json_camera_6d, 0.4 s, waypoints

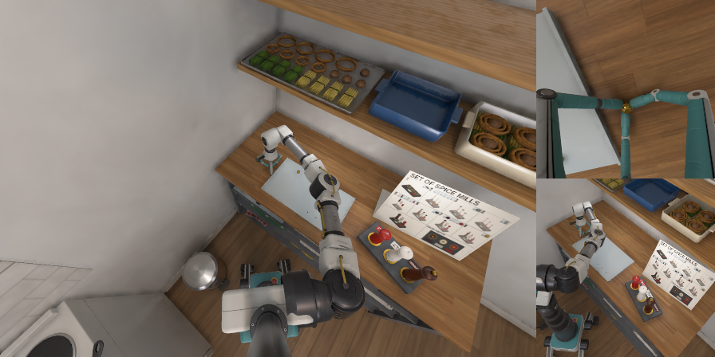R 12 -59 1209, 1 48 88, -10 -87 48, 12, tips 0 -11 166, 12 7 167, -11 7 167. Base. Camera 1009, 0 -48 -88
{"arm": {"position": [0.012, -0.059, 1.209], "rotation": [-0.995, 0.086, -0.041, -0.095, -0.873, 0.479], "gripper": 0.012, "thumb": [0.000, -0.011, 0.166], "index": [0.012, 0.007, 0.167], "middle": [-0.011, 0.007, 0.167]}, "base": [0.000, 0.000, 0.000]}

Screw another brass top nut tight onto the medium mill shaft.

{"arm": {"position": [0.012, -0.066, 1.194], "rotation": [-0.995, 0.087, -0.041, -0.096, -0.873, 0.479], "gripper": 0.000, "thumb": [0.000, -0.006, 0.164], "index": [0.005, 0.003, 0.163], "middle": [-0.004, 0.003, 0.163]}, "base": [0.000, 0.000, 0.000]}
